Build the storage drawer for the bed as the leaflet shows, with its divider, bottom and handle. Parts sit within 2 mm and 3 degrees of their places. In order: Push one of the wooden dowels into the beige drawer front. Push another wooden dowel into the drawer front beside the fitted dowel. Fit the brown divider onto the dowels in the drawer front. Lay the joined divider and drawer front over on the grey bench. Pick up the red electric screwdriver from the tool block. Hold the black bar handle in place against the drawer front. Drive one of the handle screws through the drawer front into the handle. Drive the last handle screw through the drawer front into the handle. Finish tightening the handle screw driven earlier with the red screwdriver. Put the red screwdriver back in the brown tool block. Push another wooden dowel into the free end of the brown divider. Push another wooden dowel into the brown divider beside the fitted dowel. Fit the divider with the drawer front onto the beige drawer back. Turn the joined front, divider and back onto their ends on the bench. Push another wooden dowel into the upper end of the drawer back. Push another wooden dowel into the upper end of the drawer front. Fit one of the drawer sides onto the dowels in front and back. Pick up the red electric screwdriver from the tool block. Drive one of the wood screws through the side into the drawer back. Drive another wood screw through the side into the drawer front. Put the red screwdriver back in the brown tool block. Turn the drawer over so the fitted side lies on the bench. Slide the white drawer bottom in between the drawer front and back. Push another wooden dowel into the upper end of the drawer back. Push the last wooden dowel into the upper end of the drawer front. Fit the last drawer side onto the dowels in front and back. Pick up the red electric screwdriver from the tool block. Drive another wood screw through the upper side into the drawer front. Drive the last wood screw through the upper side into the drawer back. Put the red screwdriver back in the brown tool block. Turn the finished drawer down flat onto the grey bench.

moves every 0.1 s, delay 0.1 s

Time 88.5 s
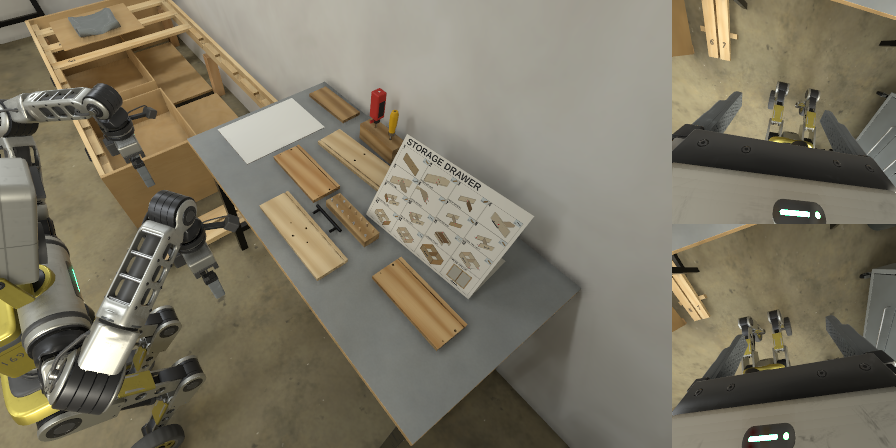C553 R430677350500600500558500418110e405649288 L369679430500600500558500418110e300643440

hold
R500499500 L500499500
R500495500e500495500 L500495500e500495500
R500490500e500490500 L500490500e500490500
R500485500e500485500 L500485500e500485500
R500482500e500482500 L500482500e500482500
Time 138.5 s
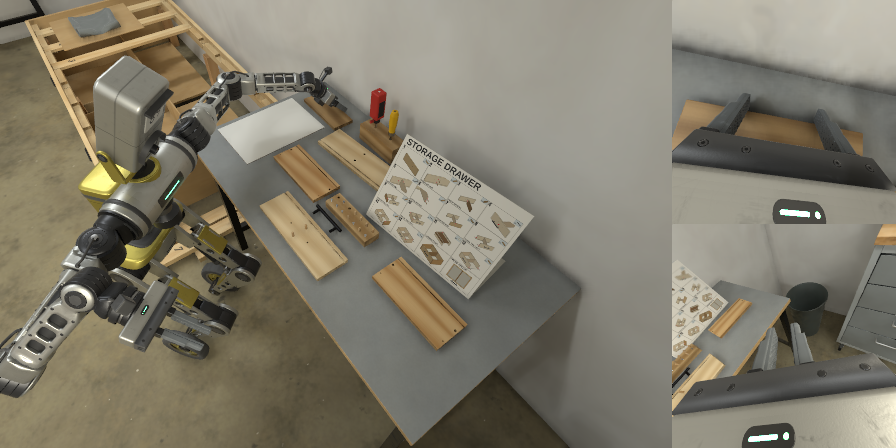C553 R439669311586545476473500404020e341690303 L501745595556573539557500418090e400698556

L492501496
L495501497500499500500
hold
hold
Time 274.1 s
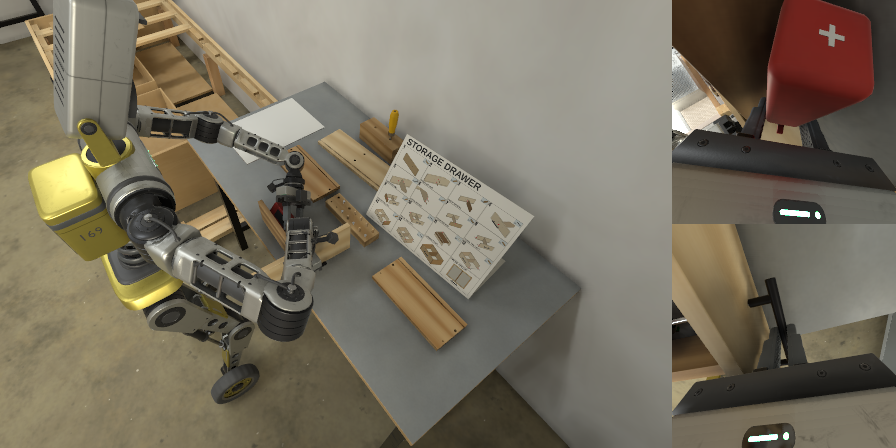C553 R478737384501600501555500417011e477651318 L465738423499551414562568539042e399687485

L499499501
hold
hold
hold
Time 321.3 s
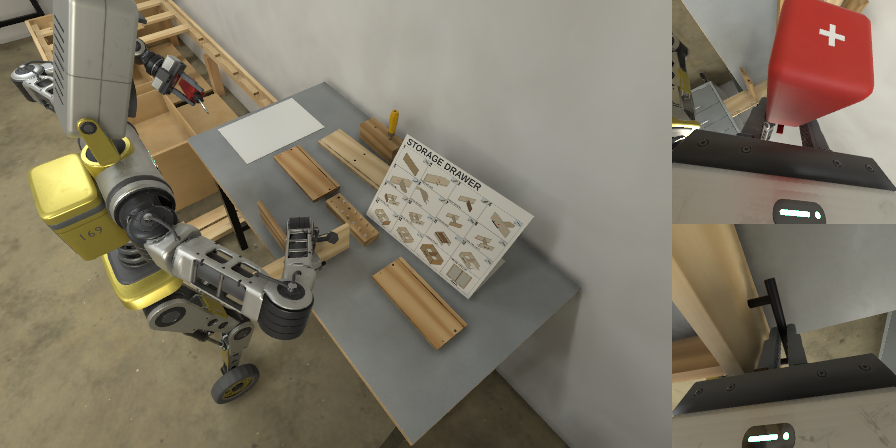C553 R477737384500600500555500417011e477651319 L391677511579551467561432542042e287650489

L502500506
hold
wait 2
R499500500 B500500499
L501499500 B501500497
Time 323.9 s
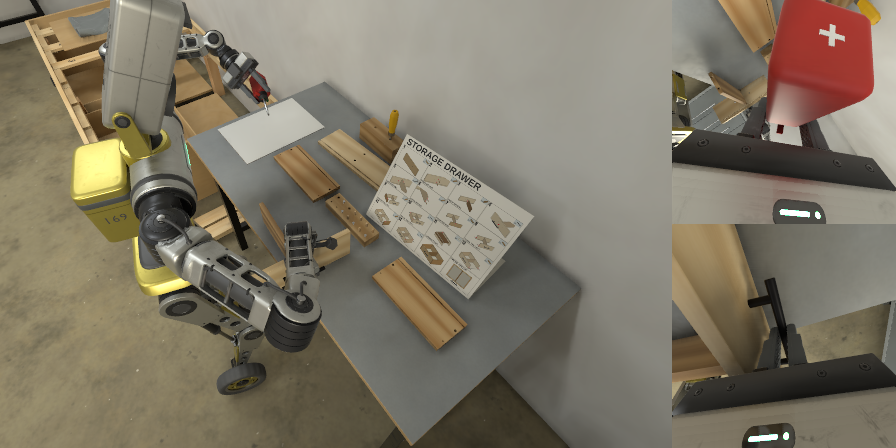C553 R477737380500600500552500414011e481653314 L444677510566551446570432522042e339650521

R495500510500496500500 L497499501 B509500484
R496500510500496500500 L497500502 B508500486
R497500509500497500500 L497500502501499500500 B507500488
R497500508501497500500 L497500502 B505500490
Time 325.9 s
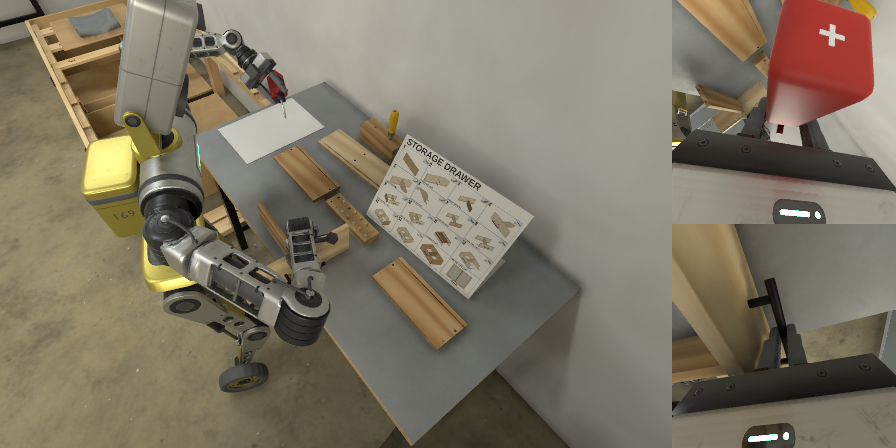C553 R477737383500600500555500417011e484654317 L459679512567556452568427509042e351649526

L554512514530502494500
L557512515533502494500
L558512515533502496500
L558512515533503498500
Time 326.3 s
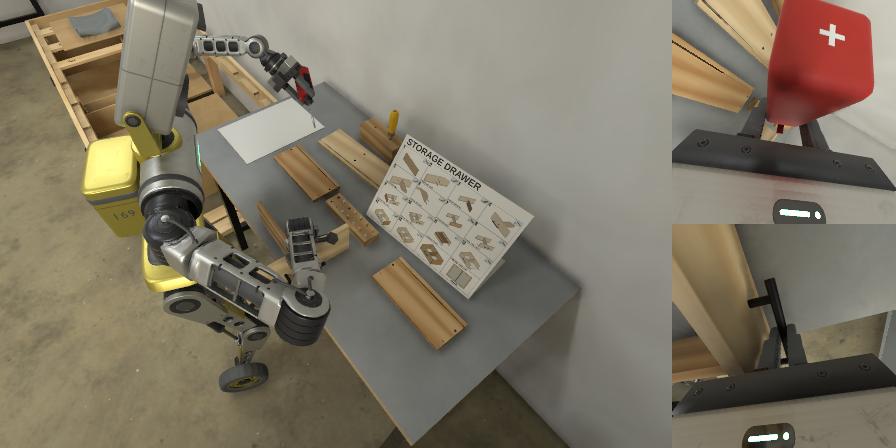C553 R477737383500600500555500417011e484654317 L483685518570568477562426473042e372648534

L557511516534504500500
Re500500499 L557511517534504501500e563499502
L557510517533504503500e565496496
L556509516533505505500e566497490
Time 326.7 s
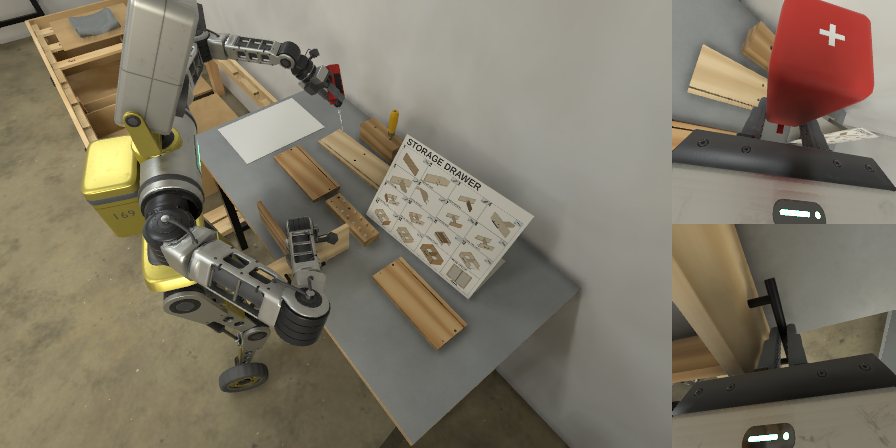C553 R477737383500600500555500417011e484654317 L504690524569573503561445442042e392649536

L555510516533505507500e567498483
L554510516531504508500e565497476
L547510514527503508500
L537511512521503508500
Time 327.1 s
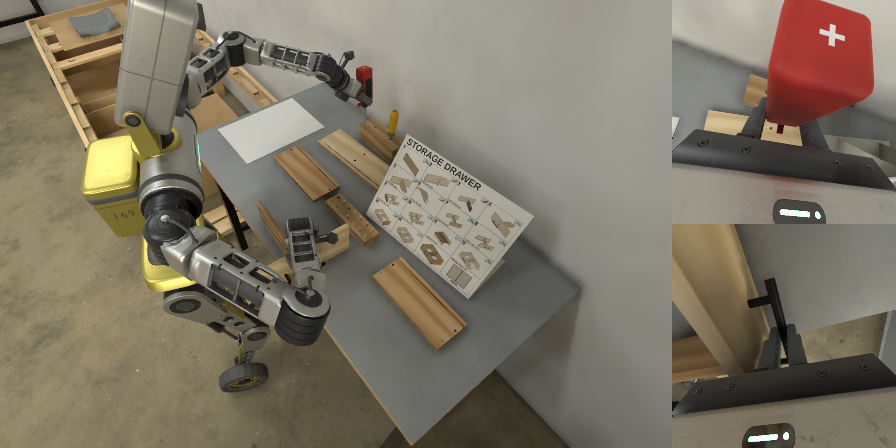C553 R477737383500600500555500417011e484654317 L530695530561572534559487421042e426648526

L522513511513502505500
L511513509506501502500
L503511506
L502507503501500500500
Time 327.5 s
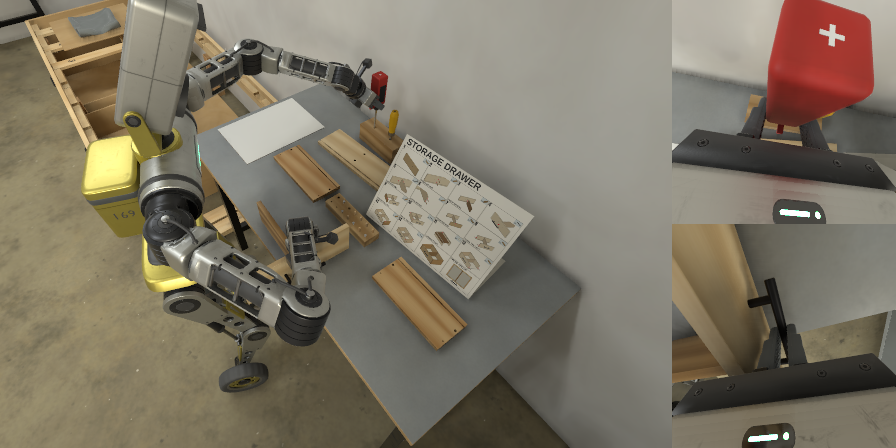C553 R477737383500600500555500417011e484654317 L536701534558570541558500419042e434650521

hold
hold
hold
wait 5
L500500502
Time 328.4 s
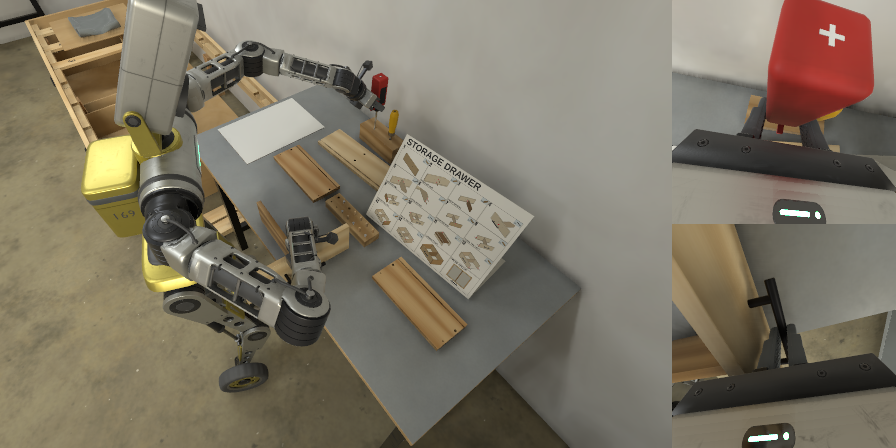C553 R477737383500600500555500417011e484654317 L537702534558570542558500419042e434651520

L501500505
L502501508
L503501510500500499500
L503502511
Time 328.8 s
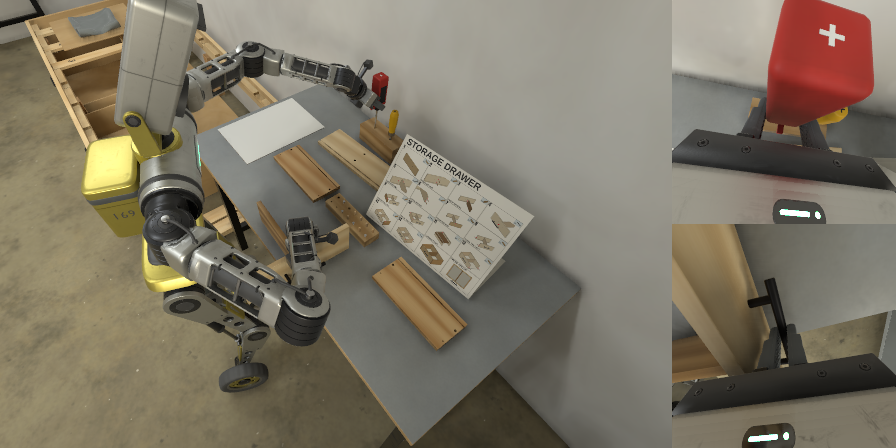C553 R477737383500600500555500417011e484654317 L537703538558570542558500419042e435652520

L503502511
L502503508
L500504504
L500505501
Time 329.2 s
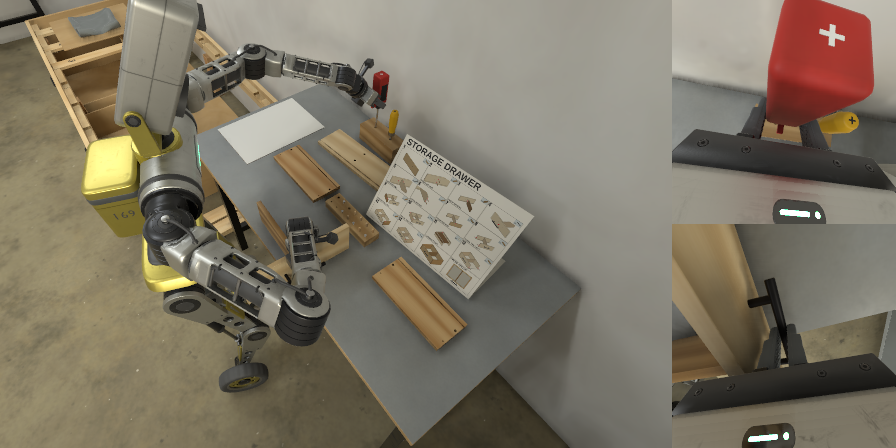C553 R477737383500600500555500417011e484654317 L538705541558570541558500419042e435653519

L500504501
L500503500
hold
L500501500
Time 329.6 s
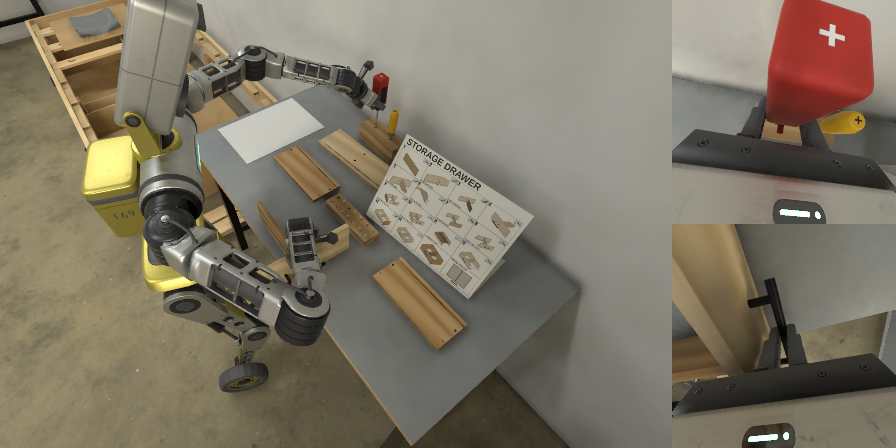C553 R477737383500600500555500417011e484654317 L538706541558570542558500419042e436654519

hold
L500499500
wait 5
L501499499
hold
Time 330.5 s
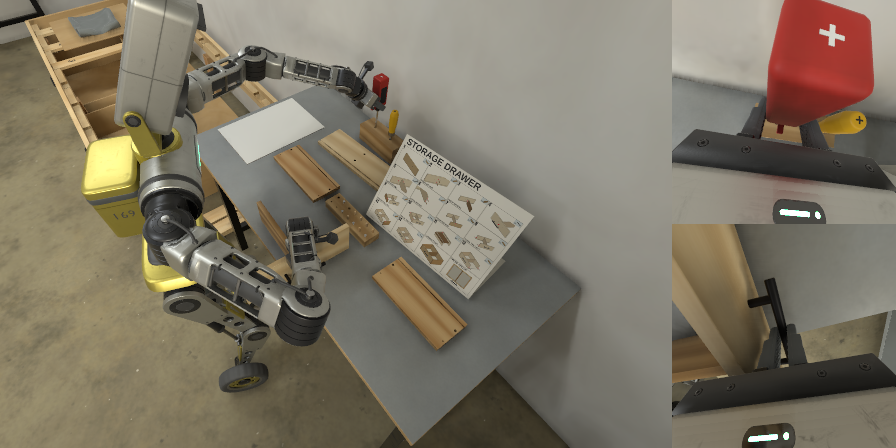C553 R477737383500600500555500417011e484654317 L538706541558570542558500419042e436654519

hold
hold
L500503500
L500509500
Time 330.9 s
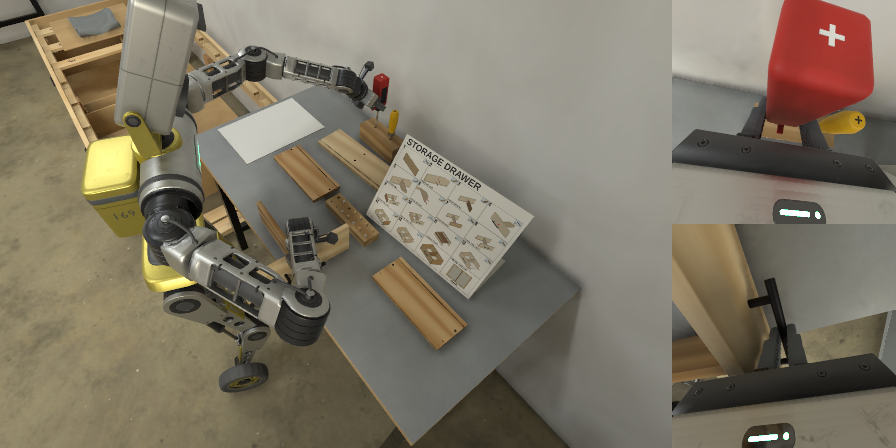C553 R477737383500600500555500417011e484654317 L538707541558570541558500419042e436654519

L500518500
L500524500
L500525500e505508495
L500521501e506507495
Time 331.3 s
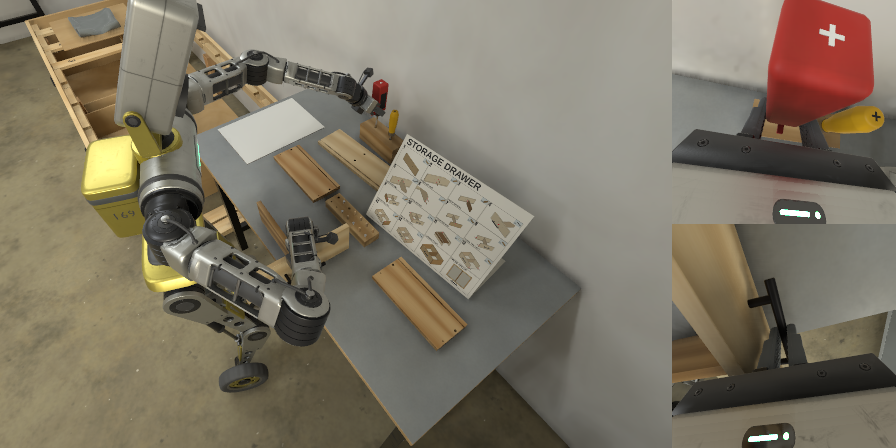C553 R477737383500600500555500417011e484654317 L538715541558570541558500419042e437658517

L500512500
L500508500500500500533
hold
hold
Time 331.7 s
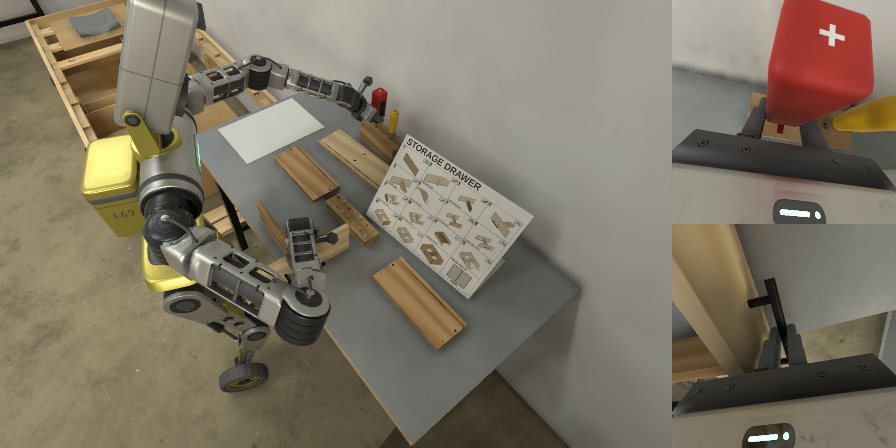C553 R477737383500600500555500417011e484654317 L539720541558570541558500419056e438660516

hold
L499500500
L496497498
L492491495
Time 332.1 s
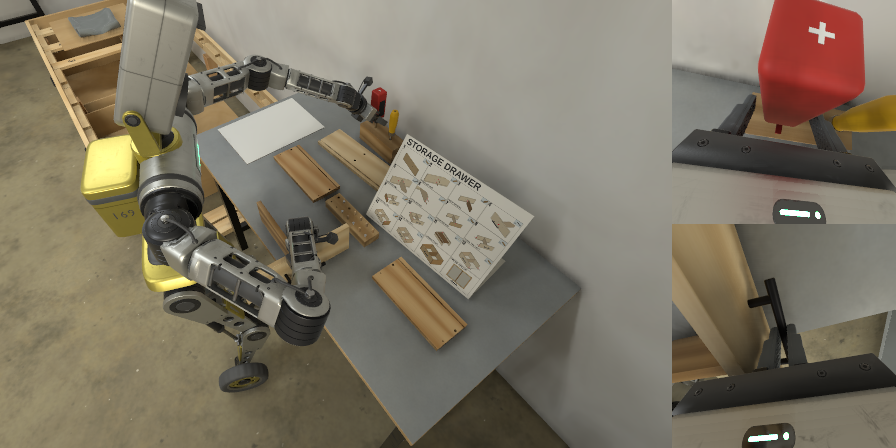C553 R477737383500600500555500417011e484654317 L538720541558570541558500419075e438660516

L487484490
L482479484500501501500
L481483473499504502500
L483490462499508504460
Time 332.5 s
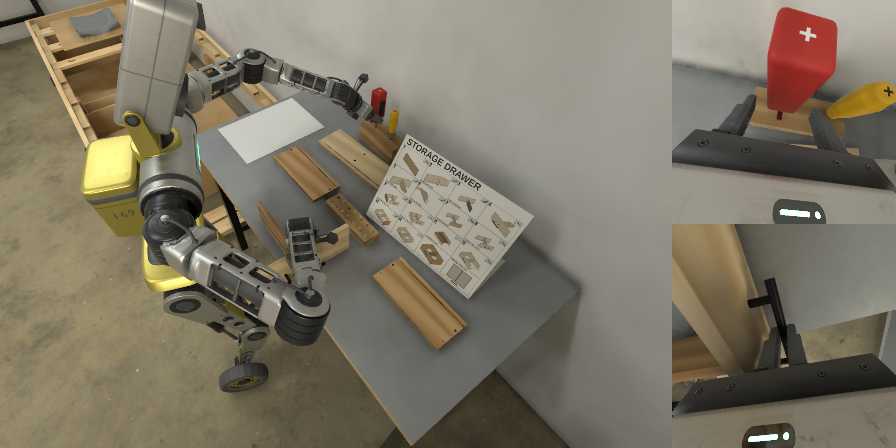C553 R477737383500600500555500417011e484654317 L532713535558571541557500418075e430655523

L485500451499513506460e494493505
L487506443499517507460e500493501
L488511438499519507486
L488511436499519506500
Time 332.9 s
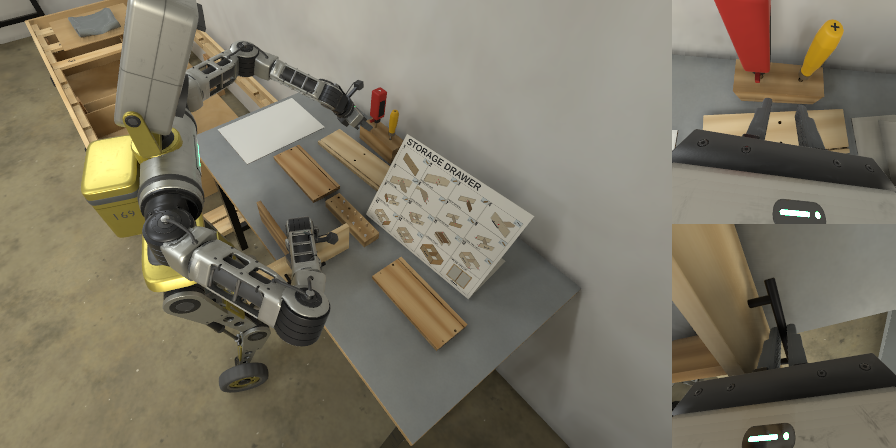C553 R477737383500600500555500417011e484654317 L526713514559576528539503408020e429653524

L488512437499519506500
L488511437499520505500
L488511437499520504500e512502491
L488511437498520504500e514502489
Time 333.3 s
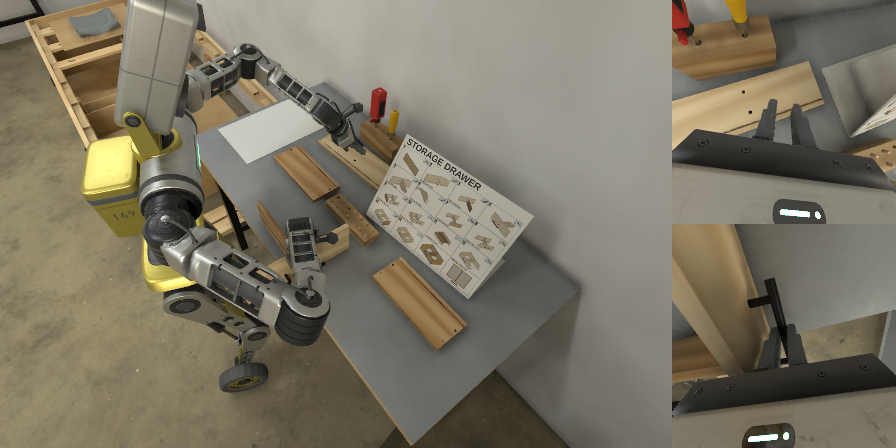C553 R477737383500600500555500417011e484654317 L521718487558581510511504401020e433654521

L488511437498520503500e516503487
L488511438499520502500e517505485
L488509438499520501500e518506483
L488509439498520501500e518506482
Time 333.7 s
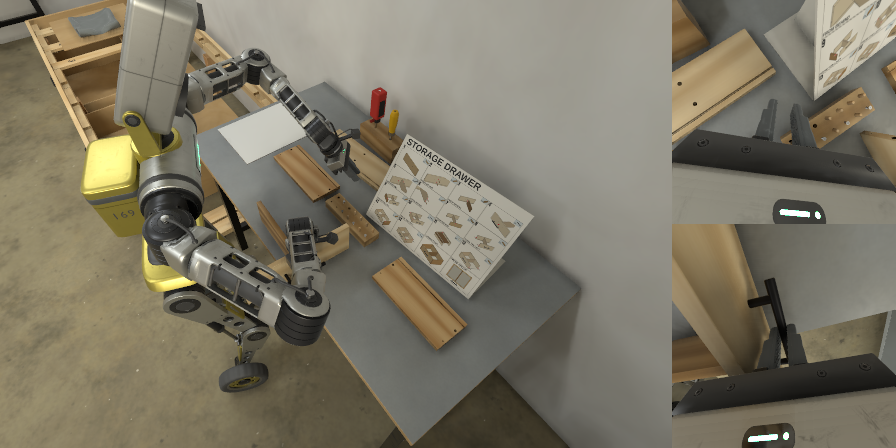C553 R477737383500600500555500417011e484654317 L516722463556583494485503401020e438656517

L488511445498518500500e516508482
L491512455498514500500
L494515471499509500500
L497516486499505500500
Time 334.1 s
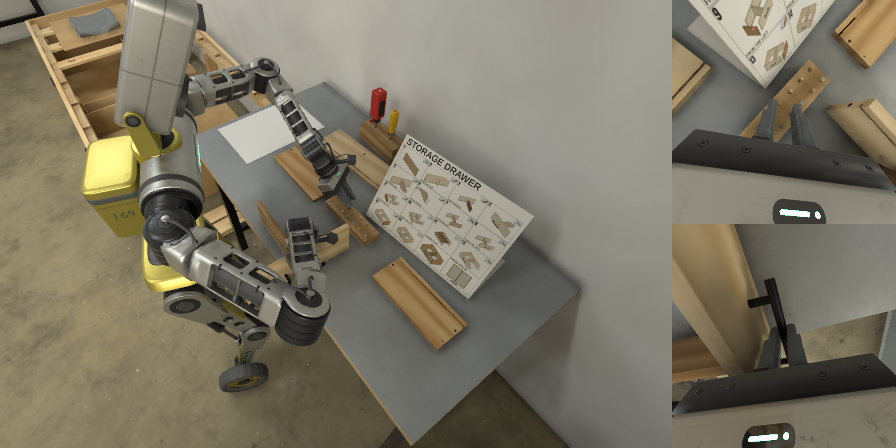C553 R477737383500600500555500417011e484654317 L511728438551583477459500409020e446660508

L498513495
L500508499
L500504500
L500502500
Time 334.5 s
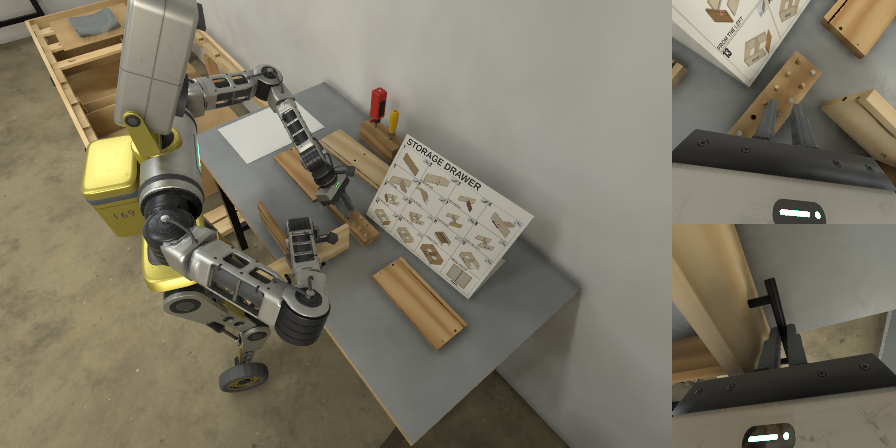C553 R477737383500600500555500417011e484654317 L511733436551583475456500410020e446663507

hold
hold
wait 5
L500502500
L500504500
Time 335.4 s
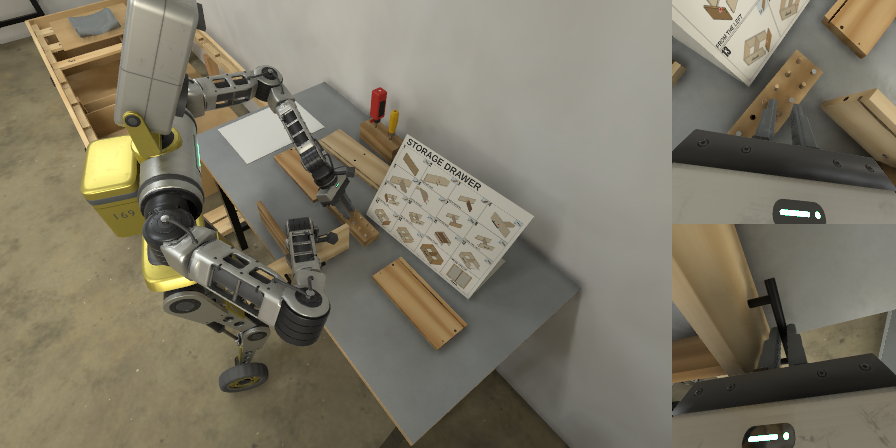C553 R477737383500600500555500417011e484654317 L511733436551583475456500410020e446663507

L500508501
L500511501
L500510501
L500506501501500500480
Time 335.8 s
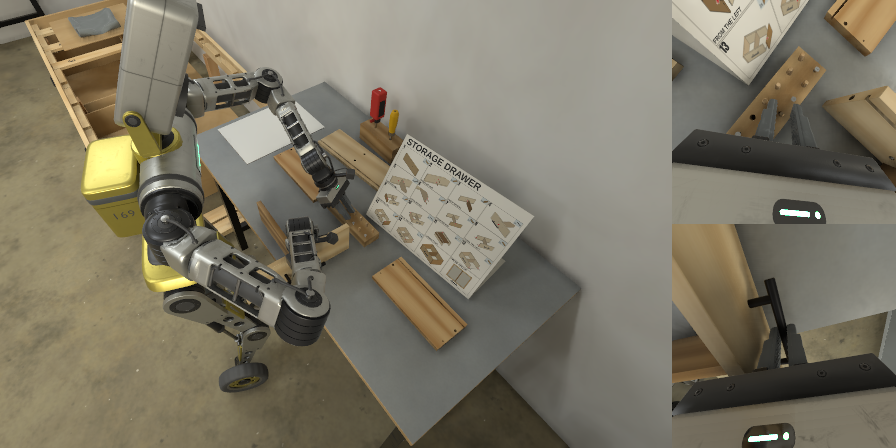C553 R477737383500600500555500417011e484654317 L511737436551583475456500410020e446665506

L500503501
hold
hold
L500500500
L500496500
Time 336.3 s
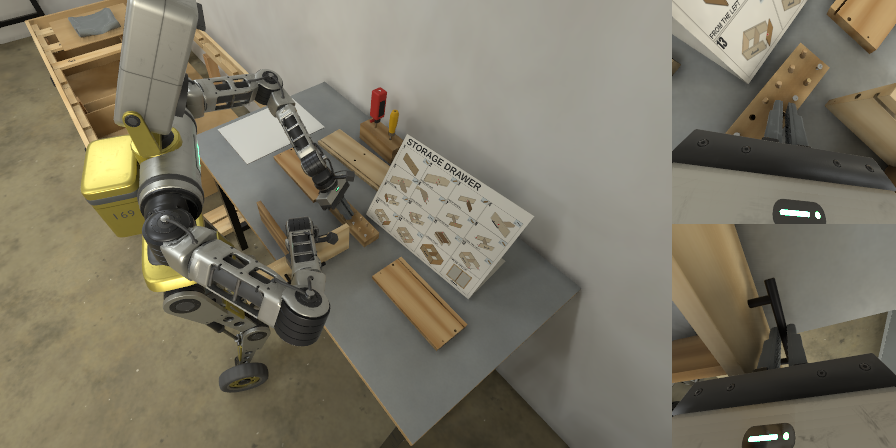C553 R477737383500600500555500417011e484654317 L511737436551583476456500410006e446666506

L499491500500500499500
L498483500500502498500
L496479499500506496500e497487508
L491482498500513492500e491488514
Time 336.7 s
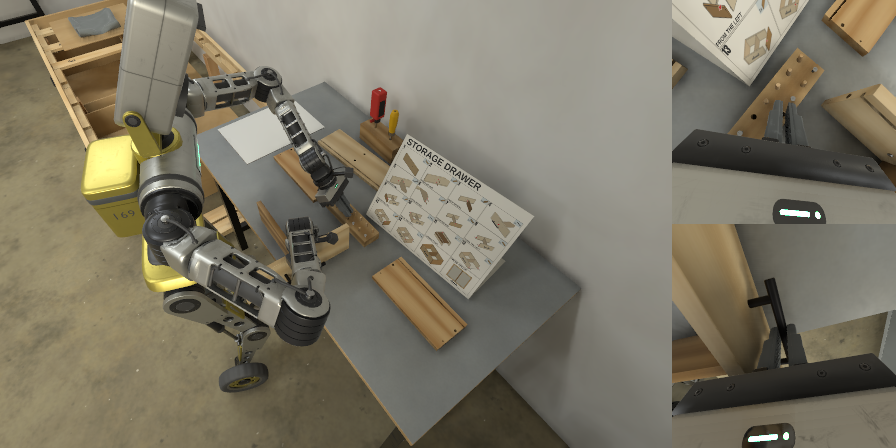C553 R477737383500600500555500417011e484654317 L510731436552581474453502412006e445662508

L486488498501519487500
L481493500503523481500
L478497502505524478500
L477499505508523476500
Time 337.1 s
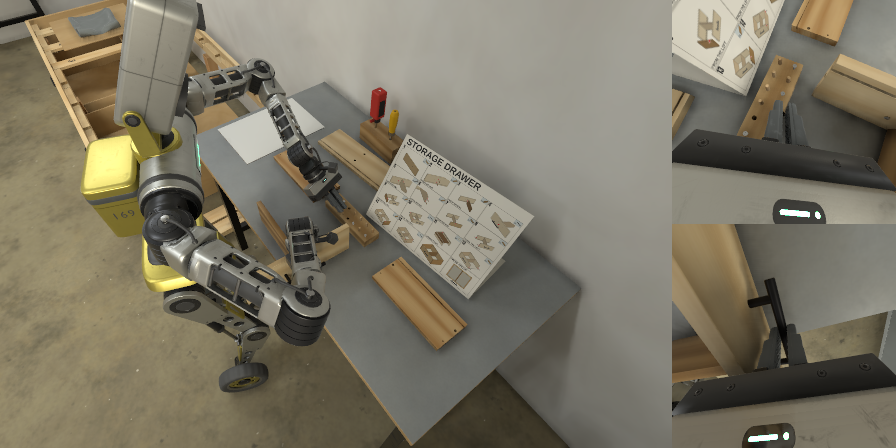C553 R477737383500600500555500417011e484654317 L504728436560570461433517428006e439662514

L477499507511521475500
L476500510514519475500
L476500512516518475500
L476501512519517475500
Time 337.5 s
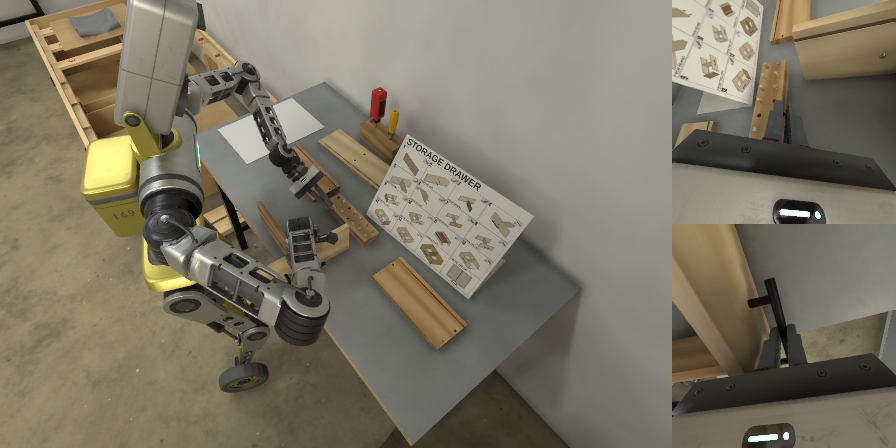C553 R477737383500600500555500417011e484654317 L492727440570553452429558460006e421670525

L475503513520515476500
L475504513522515477500e472504510
L474504513523515478500e475500508
L474504511524515479500e476498508
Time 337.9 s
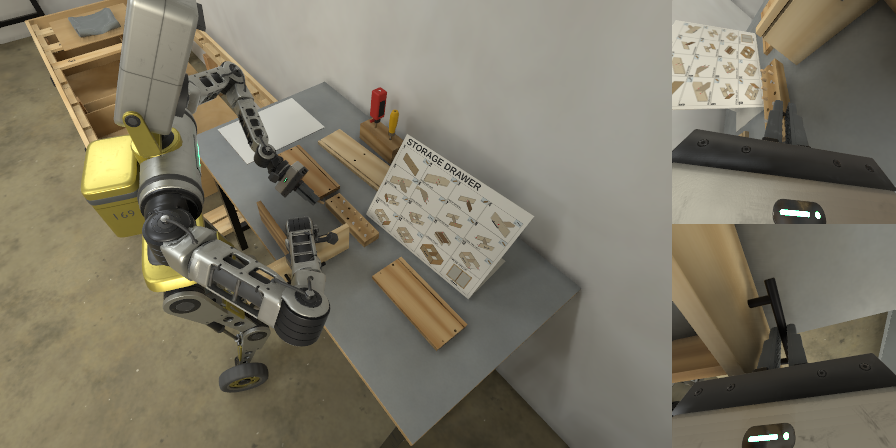C553 R477737383500600500555500417011e484654317 L481729446575544451449586499006e409672529

L473505510524515480500e477497506
L473507510524515481500e478496506
L473507509525516482500e481494505
L473507508525517483500
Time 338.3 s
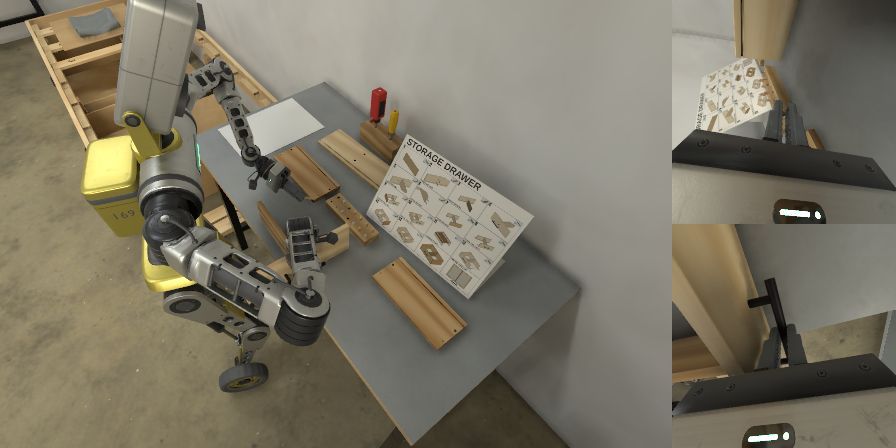C553 R477737383500600500555500417011e484654317 L471731450576541450475590535006e401671531

L473507507525517483500
L472509506524518483500
L471509504524519484500
L471509504524520485500
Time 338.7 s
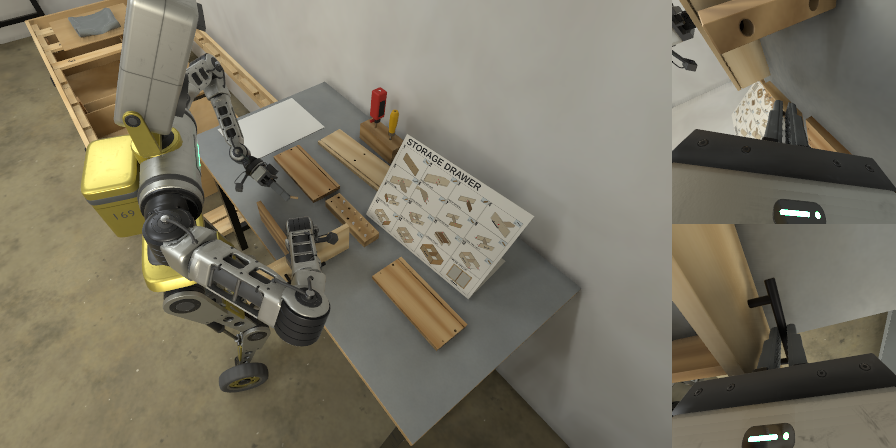C553 R477737383500600500555500417011e484654317 L457735453572542444514569571006e392667533

L472509503523521485500
L472510503522523485500
L471511502521523486500
L470511502521524486500
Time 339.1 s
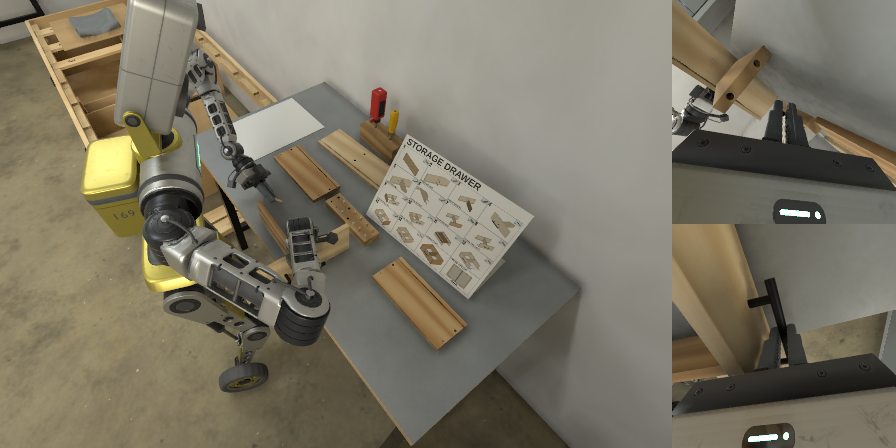C553 R477737383500600500555500417011e484654317 L445739454562547437551537578006e385664534

L470511501519525486500
L474511499517524487500e490497500
L479510497514521489500e495499500
L489507493510514493500
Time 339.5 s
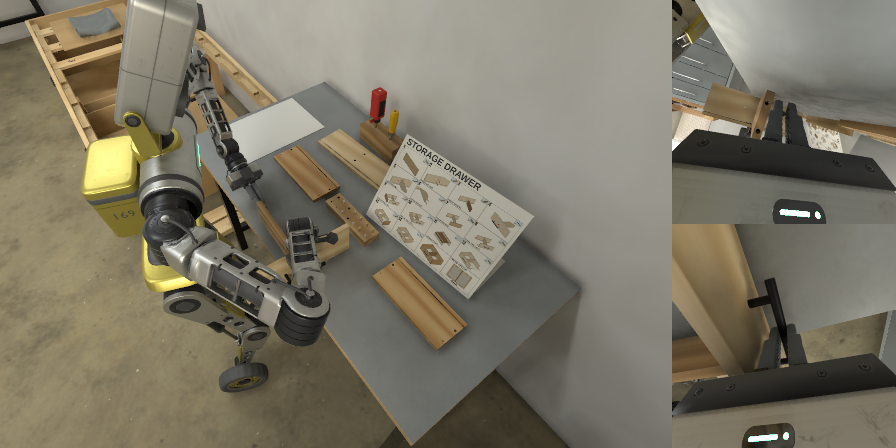C553 R477737383500600500555500417011e484654317 L433744454549553431579506561006e382662534

L499503489505508496500
L502501489502504499500
L503500492
hold
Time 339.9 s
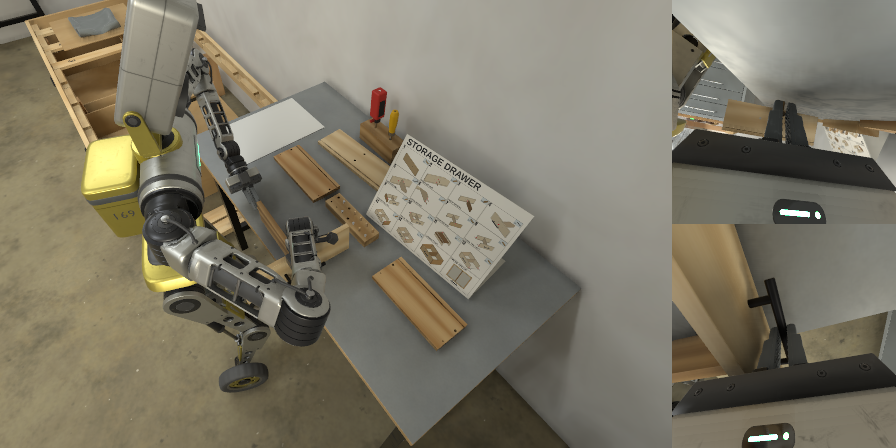C553 R477737383500600500555500417011e484654317 L434745450545555430584500554006e383665534

hold
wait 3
L501501501
hold
hold
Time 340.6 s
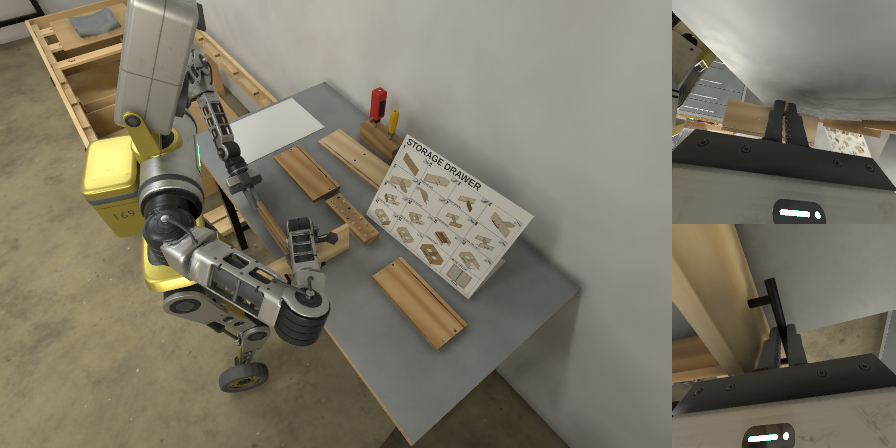C553 R477737383500600500555500417011e484654317 L434745450545555430584500555006e383665534

L500500499500500499500
hold
hold
hold
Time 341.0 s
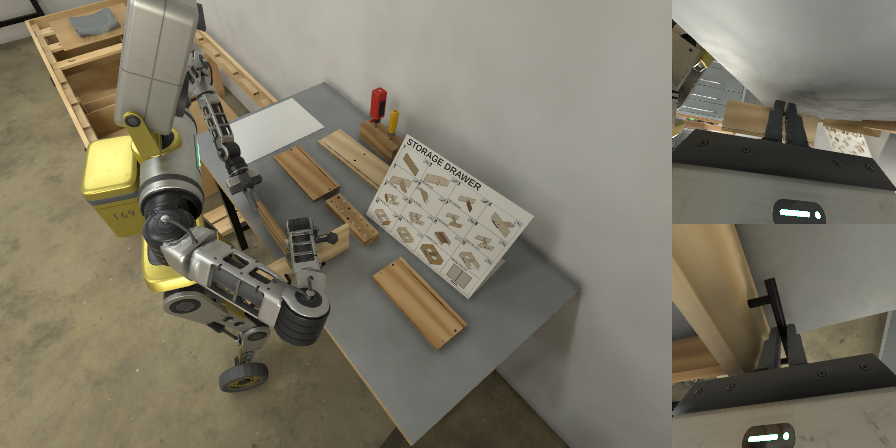C553 R477737383500600500555500417011e484654317 L434745450546555430584500555006e383665534

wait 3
L500500500501500499500
L500500500502500497500
L500500501504500494500
L500500501505500492500
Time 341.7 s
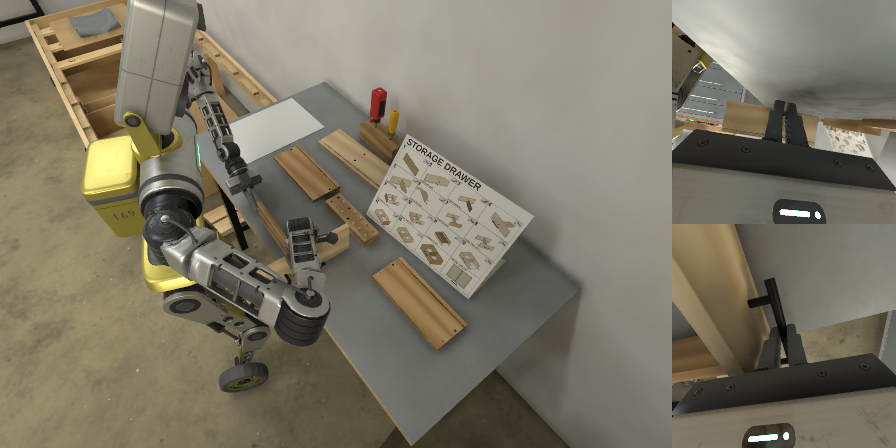C553 R477737383500600500555500417011e484654317 L434745450547555431584497555006e382666533

L500500501506500490500
L501500501507499490500
L501500501506499492500
L501500500504500494500
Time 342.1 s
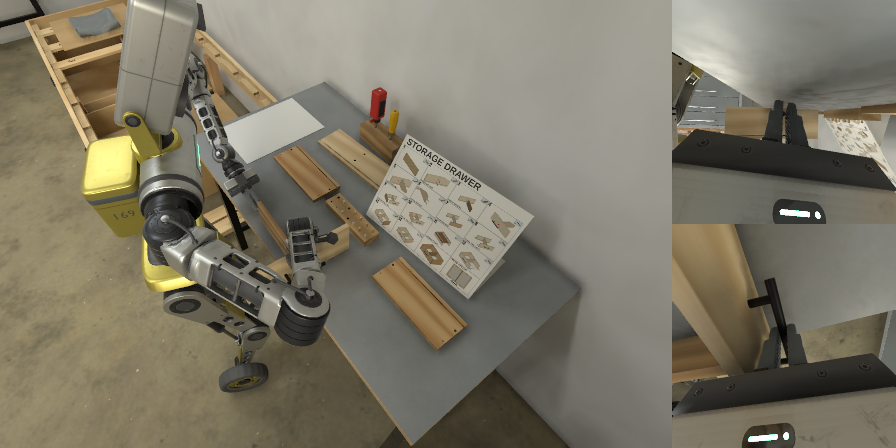C553 R477737383500600500555500417011e484654317 L434745450555554437582480554006e378668532

hold
hold
hold
hold
hold
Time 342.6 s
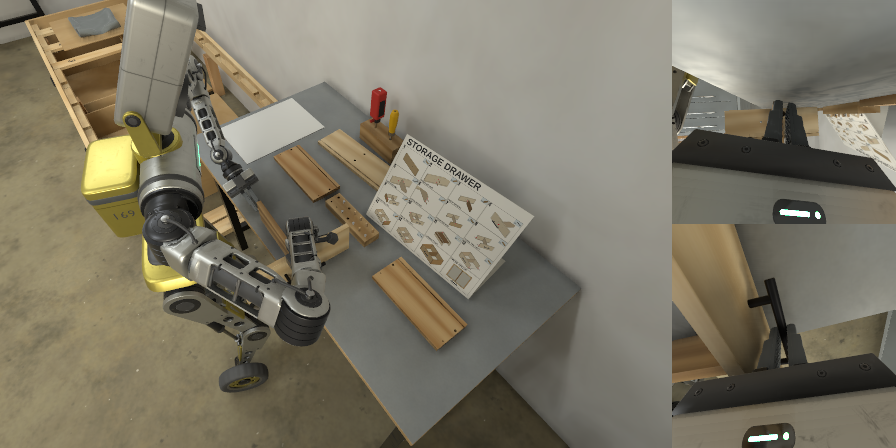C553 R477737383500600500555500417011e484654317 L434745450557553438581476554006e378668532

L500499499
hold
hold
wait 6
L500501499
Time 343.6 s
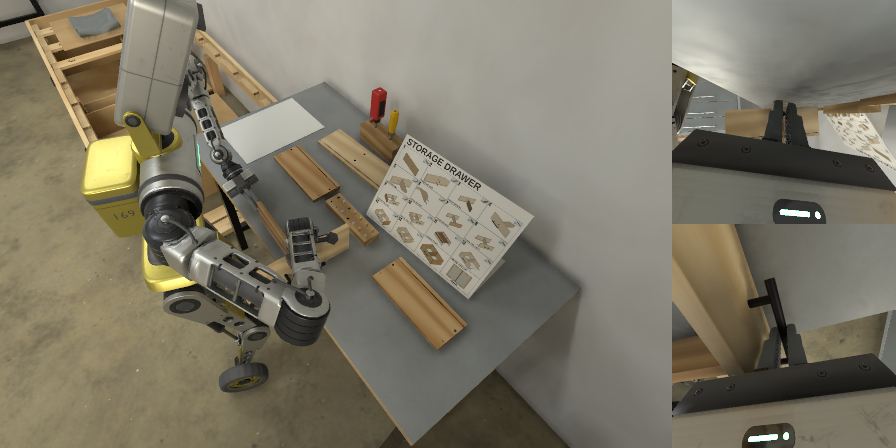C553 R477737383500600500555500417011e484654317 L434745450557553438581476554006e378668532

L500502497500500499500
L501502494
L503501491499501499500
L506500490
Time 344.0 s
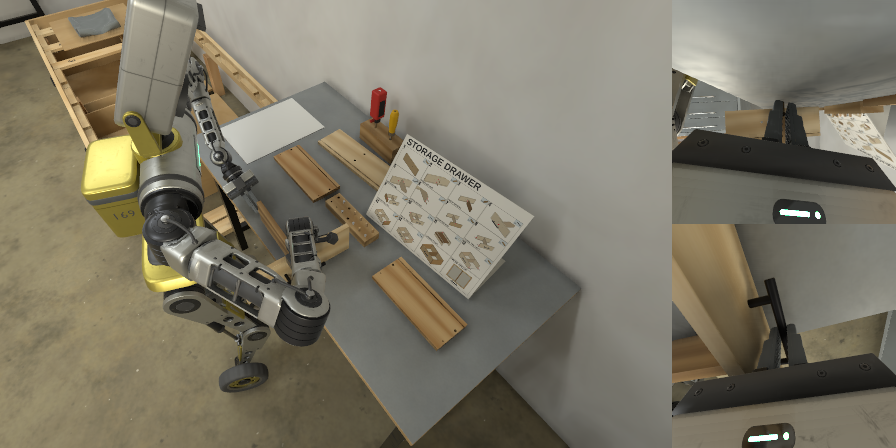C553 R477737383500600500555500417011e484654317 L435745447558552437581475553006e379670532

L506501491
L507501489
L508501488
L508501487
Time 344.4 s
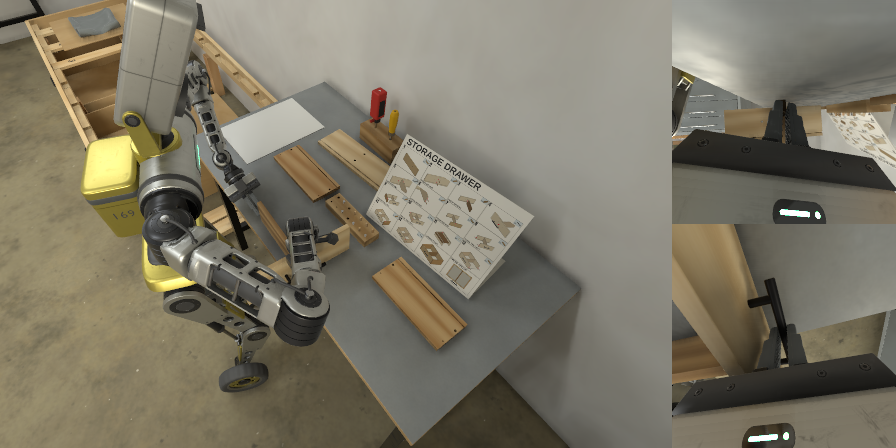C553 R478737383500600499555499417011e484654317 L437745444558552437581475553006e381673531

L509501487
L508501488
L507500490
L505500491
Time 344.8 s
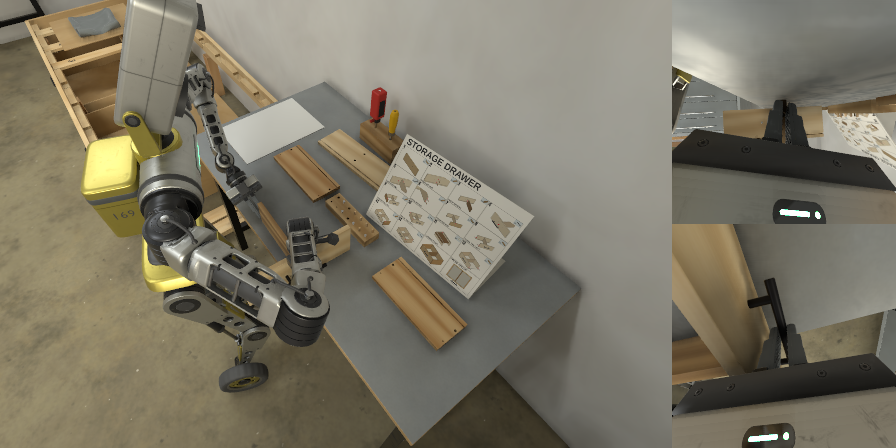C553 R478737382501600498555498417011e484654317 L439745442557553437581475553006e383675531

hold
hold
L503500494
L501500497499501500500
L498500502
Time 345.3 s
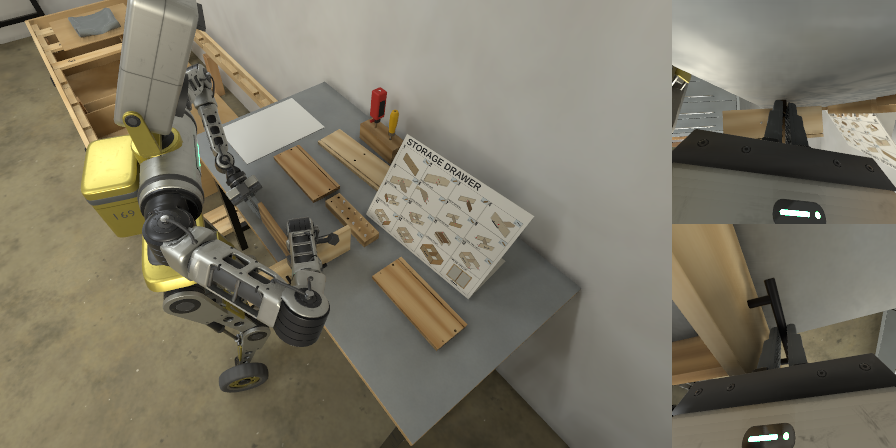C553 R478737382501600498555498417011e484654317 L439745442558553438581475553006e383675531

L495500507
L494500508
L495501507500500500514
hold
